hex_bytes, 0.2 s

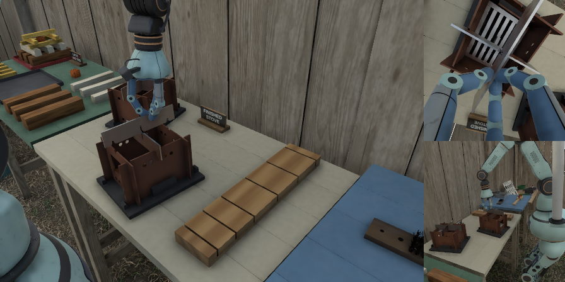R -156 359 685, -9 99 -11, -63 3 77, 0, tips 0 -9 146, 6 5 145, -5 4 145. Base. Camera 543, -2 54 84, 100 3 0

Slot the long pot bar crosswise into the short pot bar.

7F27F9881800800800F9F800800800800800800800800800800800800
